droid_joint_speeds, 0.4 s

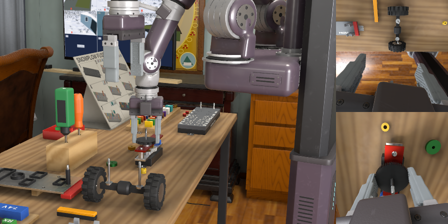R joints -53 42 45 64 0 28 -63, 313 155 77, 0 0 -100, 90 44 0, 56. L joints 62 0 26 113 -1 41 -62, 200 460 315, -1 0 -100, 0 -100 0, 92. Torso joints 832. Base. Camera -332 1338 461, 43 -88 -22, -90 -44 2

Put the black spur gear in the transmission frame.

[0.00, 0.00, 0.00, 0.00, 0.00, 0.01, 0.00, 0.24, 0.00, 0.00, 0.00, 0.00, 0.00, 0.00, 0.00, 0.02, 0.000, 0.000, 0.000, 0.000]
